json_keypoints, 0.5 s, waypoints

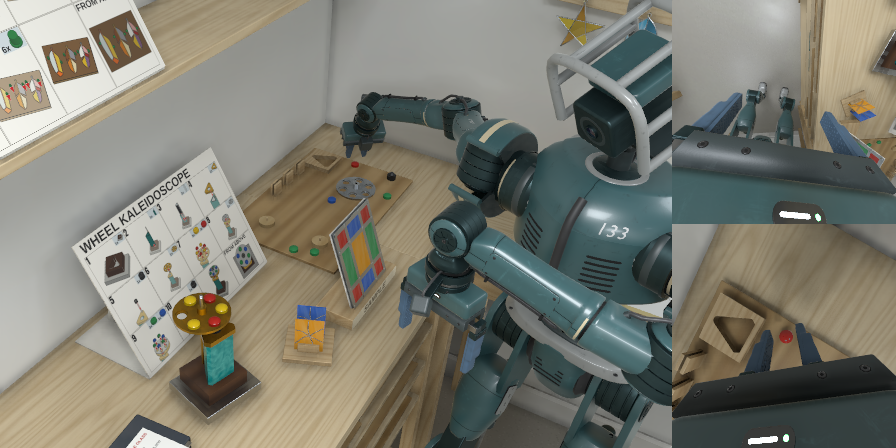R -224 -806 52, -21 -38 -90, -87 48 0, 33. L 415 -31 339, 0 0 -100, 0 -100 0, 110. Base. Camera 1119 415 1145, -58 -55 -60, -72 69 6
{"right": {"points": [-198.5, -760.1, 160.0, -201.2, -818.9, 52.2, -247.2, -793.4, 52.3]}, "left": {"points": [415.2, -31.2, 458.7, 415.2, -96.2, 338.7, 415.3, 33.8, 338.7]}, "base": [0.0, 0.0, 0.000]}

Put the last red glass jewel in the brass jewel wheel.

{"right": {"points": [-198.8, -759.0, 135.4, -200.6, -818.2, 27.8, -247.0, -793.2, 27.7]}, "left": {"points": [414.9, -31.4, 459.3, 415.0, -96.4, 339.3, 415.0, 33.6, 339.3]}, "base": [0.0, 0.3, 0.000]}
